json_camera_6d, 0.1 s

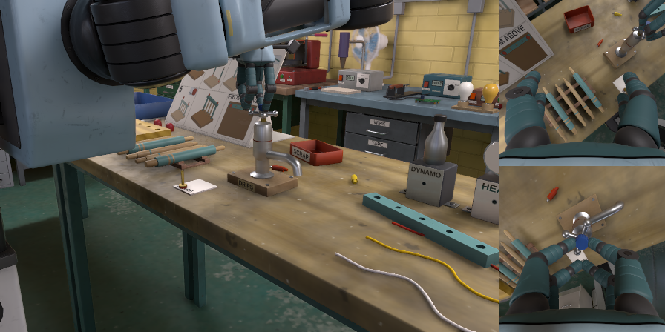R 11 -126 865, -1 95 30, 29 29 -91, 13, tips 19 -14 130, 19 15 131, -19 6 127, -19 -5 128. L -163 -252 998, 58 76 29, 9 30 -95, 112, tips 19 66 131, 19 -66 131, -19 -66 131, -19 66 131. Base. Camera 1174, 1 -95 -30
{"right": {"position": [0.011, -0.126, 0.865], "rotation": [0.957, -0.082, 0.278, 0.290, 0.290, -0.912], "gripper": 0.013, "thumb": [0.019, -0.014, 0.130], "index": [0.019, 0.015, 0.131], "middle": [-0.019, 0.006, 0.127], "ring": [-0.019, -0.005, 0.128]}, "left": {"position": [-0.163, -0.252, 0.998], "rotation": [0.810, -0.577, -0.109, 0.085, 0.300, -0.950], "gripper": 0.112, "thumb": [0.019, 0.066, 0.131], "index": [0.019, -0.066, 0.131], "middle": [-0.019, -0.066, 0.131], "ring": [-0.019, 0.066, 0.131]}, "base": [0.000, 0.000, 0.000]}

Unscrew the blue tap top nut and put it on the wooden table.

{"right": {"position": [0.018, -0.123, 0.855], "rotation": [0.561, -0.245, 0.791, 0.828, 0.175, -0.533], "gripper": 0.000, "thumb": [0.019, 0.002, 0.123], "index": [0.019, -0.009, 0.118], "middle": [-0.019, -0.009, 0.120], "ring": [-0.019, 0.010, 0.120]}, "left": {"position": [-0.163, -0.252, 0.998], "rotation": [0.810, -0.577, -0.109, 0.086, 0.300, -0.950], "gripper": 0.112, "thumb": [0.019, 0.066, 0.131], "index": [0.019, -0.066, 0.131], "middle": [-0.019, -0.066, 0.131], "ring": [-0.019, 0.066, 0.131]}, "base": [0.000, 0.000, 0.000]}
